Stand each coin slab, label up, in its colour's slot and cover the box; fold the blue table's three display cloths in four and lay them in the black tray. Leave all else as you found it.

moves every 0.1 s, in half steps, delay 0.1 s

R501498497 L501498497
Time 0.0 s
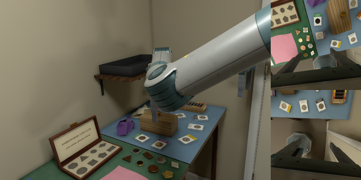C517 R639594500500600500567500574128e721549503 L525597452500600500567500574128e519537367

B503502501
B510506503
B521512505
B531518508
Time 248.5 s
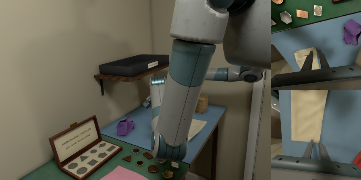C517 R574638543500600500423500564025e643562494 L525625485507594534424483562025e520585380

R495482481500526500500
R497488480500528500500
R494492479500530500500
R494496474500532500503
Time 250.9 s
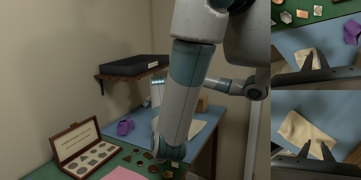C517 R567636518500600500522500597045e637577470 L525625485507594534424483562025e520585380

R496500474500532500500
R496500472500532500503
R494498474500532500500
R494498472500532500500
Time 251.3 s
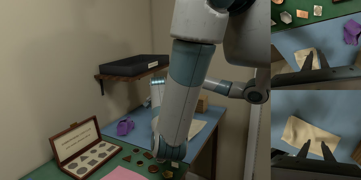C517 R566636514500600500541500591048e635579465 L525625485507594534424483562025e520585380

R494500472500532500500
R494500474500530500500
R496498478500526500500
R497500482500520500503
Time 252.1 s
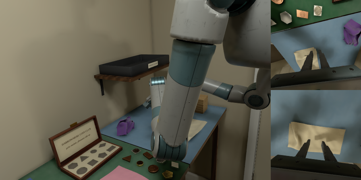C517 R564637508499600500562500578051e631582456 L525625485507594534424483562025e520585380

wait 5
R502498499
hold
hold
R502506499
R502514499
R502528499
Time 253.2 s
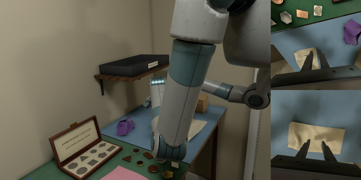C517 R564637508499600500563500578051e631582456 L525625485507594534424483562025e520585380

R500536500
R500538500
R499536498
R499528498
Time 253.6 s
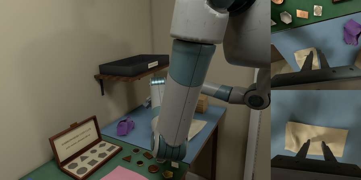C517 R564643509500600500563500578051e631582456 L525625485507594534424483562025e520585380

R499520498
R502512499
R502508499
R502504499500500500497
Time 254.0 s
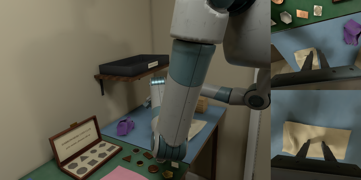C517 R564647509500600500563500578051e631582455 L525625485507594534424483562025e520585380

hold
hold
hold
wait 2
R501502497500500500495
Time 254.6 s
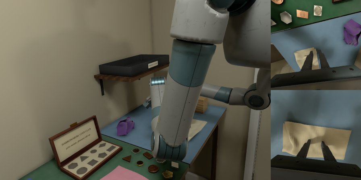C517 R564647509500600500563500578048e631582455 L525625485507594534424483562025e520585380

hold
hold
hold
R501502497500500500494
hold
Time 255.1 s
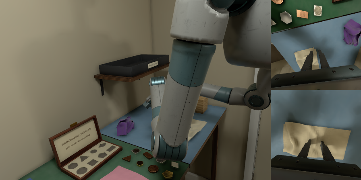C517 R564647509500600500563500578038e631582455 L525625485507594534424483562025e520585380

hold
hold
R501502497500500500493
hold
hold
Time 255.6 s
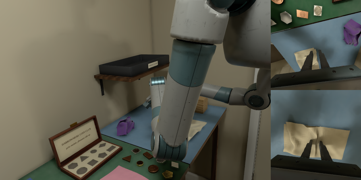C517 R564647509500600500563500578031e631582455 L525625485507594534424483562025e520585380

hold
R501502497500500500494
hold
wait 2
R502502499500500500493
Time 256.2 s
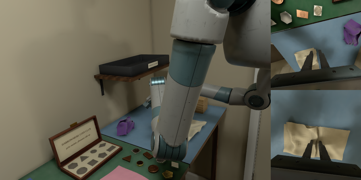C517 R564647509500600500563500578026e631582455 L525625485507594534424483562025e520585380

hold
hold
hold
R501502497500500500493
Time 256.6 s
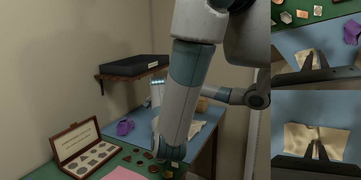C517 R564647509500600500563500578019e631582455 L525625485507594534424483562025e520585380

hold
hold
hold
R501502497500500500494
R501502497500500500494
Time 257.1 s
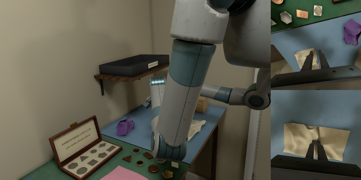C517 R564647509500600500563500578004e631582455 L525625485507594534424483562025e520585380

R504502499500500500495
hold
hold
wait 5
R504498499
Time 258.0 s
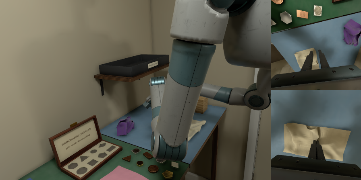C517 R564647509500600500563500578002e631582455 L525625485507594534424483562025e520585380

R504492499
R502486499
R502480499
R499476498
R501476497 L501498497
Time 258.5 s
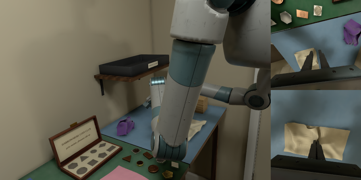C517 R564646509500600500563500578002e631582455 L525625485507594534424483562025e520585380

R501476497
R502476499
R502480499
R500484500
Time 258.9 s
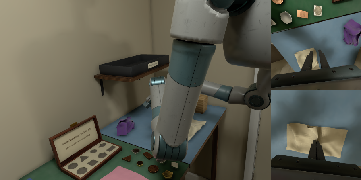C517 R564642508500600500563500578002e631582456 L525625485507594534424483562025e520585380

R499490498
hold
hold
hold
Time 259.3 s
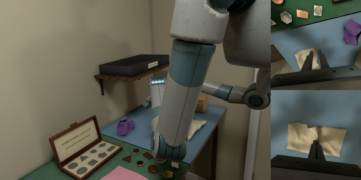C517 R564640509500600500563500578002e631582456 L525625485507594534424483562025e520585380

hold
R502502499
R502508499
R502516499
R501522497
R499526498
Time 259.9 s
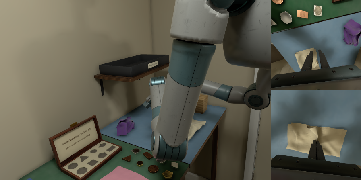C517 R564641509500600500563500578002e631582456 L525625485507594534424483562025e520585380

R501526497
R502524499
R502518499500500500512
hold
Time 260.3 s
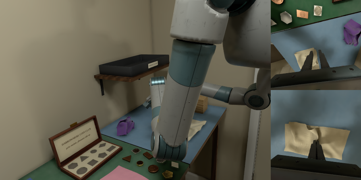C517 R564646509500600500563500578002e631582455 L525625485507594534424483562025e520585380

hold
hold
R499500498500500500510
hold
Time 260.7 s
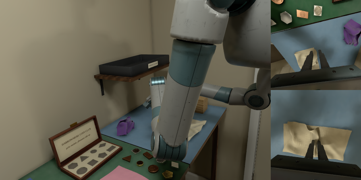C517 R564647509500600500563500578014e631582455 L525625485507594534424483562025e520585380

R499500498500500500512
hold
R502500499501500502512
hold
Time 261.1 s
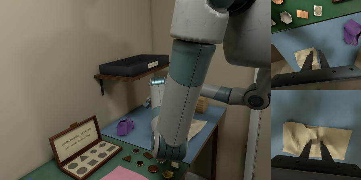C517 R564647508500600500563500578036e631582456 L525625485507594534424483562025e520585380

R502500499500500500512
hold
R502500499500500500515
hold
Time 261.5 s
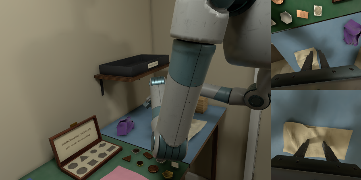C517 R564647509500600500563500578060e631582455 L525625484507594534424483562025e520585380

R502500499500500500514
hold
R502500499500500500514
hold
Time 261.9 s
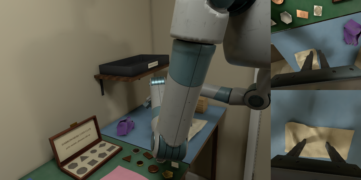C517 R564647509500600500563500578088e631582455 L525625485507594534424483562025e520585380

R502500499500500500512
hold
hold
hold
R502496499
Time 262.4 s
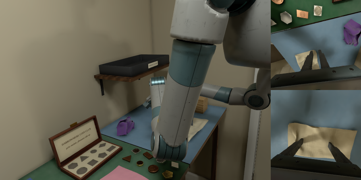C517 R564647509500600500563500578113e631582456 L525625485507594534424483562025e520585380

R502484499
R501468497
R503446492
R505436485
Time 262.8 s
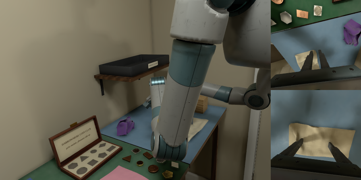C517 R564644509500600500563500578114e631582456 L525625485507594534424483562025e520585380

R506450487
hold
R503490497
R501496497500500500500
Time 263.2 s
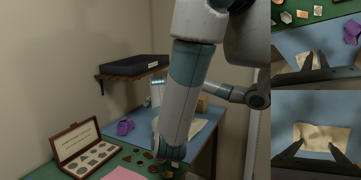C517 R565637507500600500563500578114e632582455 L525625484507594534424483562025e520585380

hold
hold
R504500499503500503497
R508500499507500508500
R515502499509498513492
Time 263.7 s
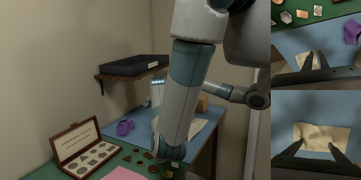C517 R565637507499600500563500578111e632582455 L525625485507594534424483562025e520585380

R519502499514498518485
R523504498514498520500
R523502498517498521493
R523502498517498521500
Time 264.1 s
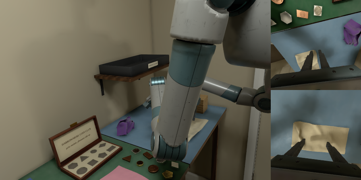C517 R568637507490599507562500579096e640584450 L525625485507594534424483562025e520585380

R521502498517498521492
R521502498517498521500
R523502498517496521493
R523502498515496522500
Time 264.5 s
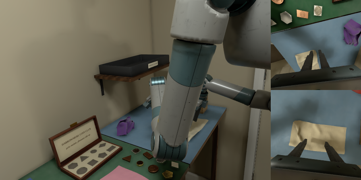C517 R571638507478596517561500579081e652586443 L525625485507594534424483562025e520585380

R523502498515498522492
R520502497515498522500
R521500498517498521496
R518500497514498518500
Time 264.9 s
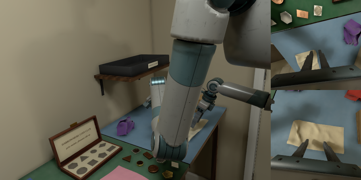C517 R575639506466591525559500580066e663586435 L525625485507594534424483562025e520585380

R516498498512498515500
hold
hold
hold
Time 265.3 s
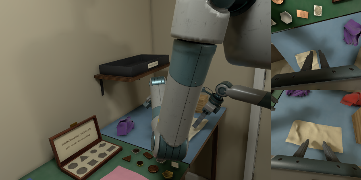C517 R578639506458585531558500581062e671584430 L525625485507594534424483562025e519585380

hold
R501502497 L503500503499504503503
R501504497 L508502510498510505505e487494522
R501506497 L514504518494518507500
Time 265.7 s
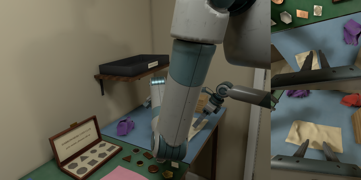C517 R578639506457585531558500581062e671584430 L525625485506594534424483563028e519585380

R499506498 L516506526493524509503
R499506498 L520506529491528510500
R499506498 L520506531491528510500
R501508497 L520506531491528510500
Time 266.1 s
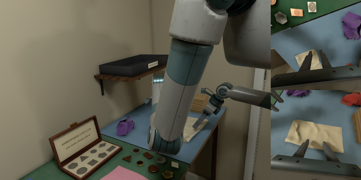C517 R578640506457585531558500581062e671584430 L528627489506595529434482572033e517583387

R501508497 L520506529491528510505
R501508497 L522506528491528510500
R501508497 L520506531491528510503
R501508497 L520506531491528510500
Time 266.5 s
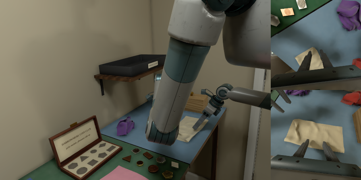C517 R578642506457585531558500581062e671584430 L532628494504597523448482583038e516580397

R499508498e493502494 L520506531491530510503
R499506498 L520506529492528512500
R499506498 L522506528493528509500
R501506497 L523506526493528509500
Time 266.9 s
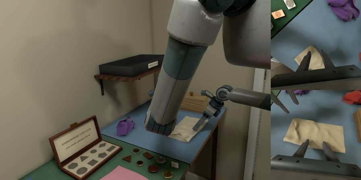C517 R578643506457585531558500581062e670585429 L535630500501599517464485592044e516577406

L520508524494528507504e496476546
R501502497 L519508523495530504500
R499502498 L519508523496528501500
L521508520496528501500
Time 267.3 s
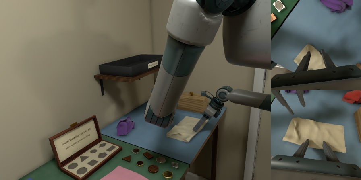C517 R578644506457585531558500581062e670585428 L539631504499599513481487597048e517573414

L521508520496528501503
R499500498 L521508520496530501500
L522508517496530501500
L522508519496528501500
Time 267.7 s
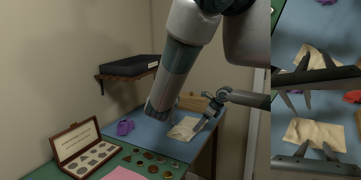C517 R578645506457585531558500581062e670585428 L542633508500599510498490599051e517570420

R499500498 L520510518496528501503
L520510518496528501500
L520508518496528501500
R501500497 L522508519496528501500
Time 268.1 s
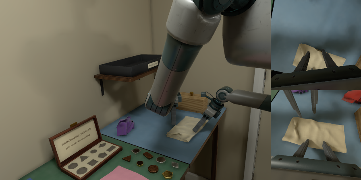C517 R578645506457585531558500581062e670585428 L546635512500600508515492599054e519567426

L521508520496530501504
R501502497 L522508517496530501500
L520508518496528501500
L520508518496528501500
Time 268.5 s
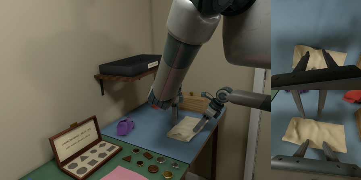C517 R578645506457585531558500581062e670585428 L550637515501600505532495595058e522563432

R499500496 L522510517496528501503
L520510518496528501500
R499502498 L520508518496528501500
L517506515496524501500
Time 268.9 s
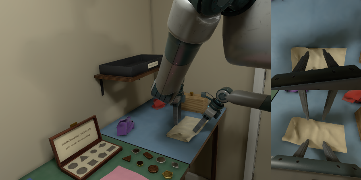C517 R578646506457585531558500581062e670585428 L554639519500600502548498588061e527559437

L513504512498518501500
L506502504498512501500
R499502498500500500500
hold
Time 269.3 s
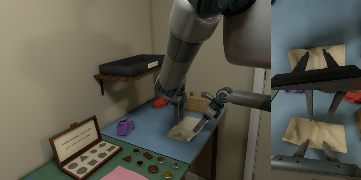C517 R578646506457585531558500581062e670585428 L556640521500600500558500582061e530555442

L499498498
hold
hold
R499502498500500500494
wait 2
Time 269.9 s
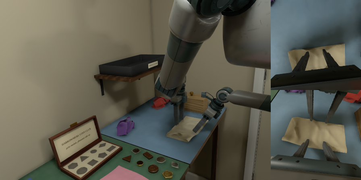C517 R578646506457585531558500581058e670585428 L556640521500600500559500581061e531555442

hold
R501502497500500500493
hold
hold
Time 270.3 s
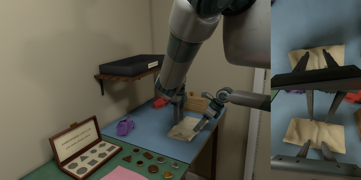C517 R578646506457584531558500581049e670585428 L556640521500600500559500581061e531555442

hold
R499502496499500498494
hold
hold
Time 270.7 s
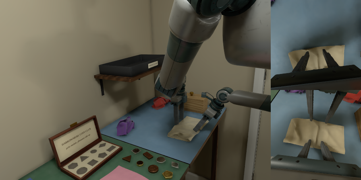C517 R578646506457585531558500581043e670585428 L556640521500600500559500581061e531555442

hold
hold
R501502497500500500494
hold
R501502497
